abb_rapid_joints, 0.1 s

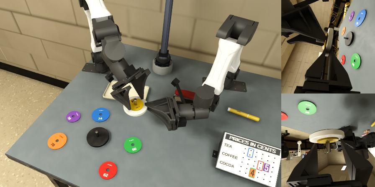R joints 31 -2 108 30 69 -22, 380 -58 157, 37 63 -68, -87 49 -2, 62. L joints 24 22 138 -70 42 90, 371 -12 137, 30 -95 -1, -1 0 -100, 12. Camera 854 60 711, -68 -14 -72, -19 98 -1
T_ROB_R: MoveAbsJ [30.8,-1.8,108.0,30.2,69.4,-21.8], vmax, fine, tool0;
T_ROB_R: g_MoveTo 62.4;
T_ROB_L: MoveAbsJ [24.3,22.2,138.4,-70.0,41.5,90.1], vmax, fine, tool0;
T_ROB_L: g_MoveTo 11.7;

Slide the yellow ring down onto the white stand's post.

T_ROB_R: MoveAbsJ [30.8,-1.8,107.9,30.4,69.3,-21.7], vmax, fine, tool0;
T_ROB_R: g_MoveTo 67.8;
T_ROB_L: g_MoveTo 1.6;
